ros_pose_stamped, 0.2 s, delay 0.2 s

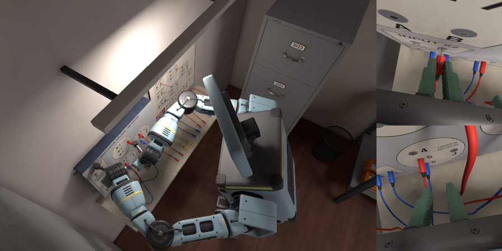R 600 40 188, 48 -14 -87, -37 -93 -6, 22. L 692 156 224, 41 -16 -90, -37 -93 0, 11. Base. Camera 253 495 1346, 10 -53 -84, -98 -20 1
right_pose: {position: {x: 0.5995, y: 0.0398, z: 0.1885}, orientation: {x: 0.948, y: -0.189, z: 0.256, w: 0.021}}
right_gripper: {position: 0.0225}
left_pose: {position: {x: 0.6920, y: 0.1558, z: 0.2235}, orientation: {x: 0.957, y: -0.183, z: 0.220, w: 0.043}}
left_gripper: {position: 0.0112}
base: {forward: 0.0000, left: 0.0000, turn_left: 0.000}

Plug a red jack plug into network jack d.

right_pose: {position: {x: 0.6000, y: 0.0398, z: 0.1881}, orientation: {x: 0.948, y: -0.189, z: 0.255, w: 0.021}}
left_pose: {position: {x: 0.7001, y: 0.1534, z: 0.2225}, orientation: {x: 0.957, y: -0.182, z: 0.221, w: 0.042}}
left_gripper: {position: 0.0000}
base: {forward: 0.0001, left: 0.0000, turn_left: 0.000}
